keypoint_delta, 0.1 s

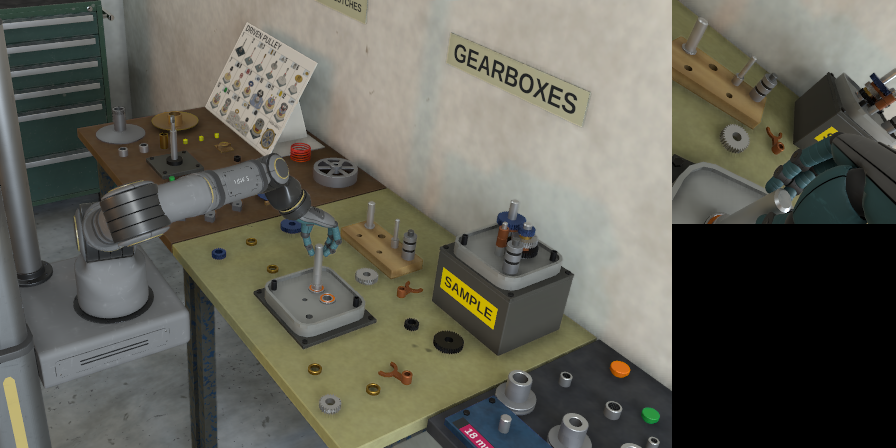R 17 822 1282, 1 100 2, 98 -1 21, 16, tips 12 25 105, 21 54 106, 6 53 105. Base. Camera 947, 3 51 86, 100 -6 0

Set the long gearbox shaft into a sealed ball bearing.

R500500500482500496518499504t500489499i499510499m500511500 B500500500
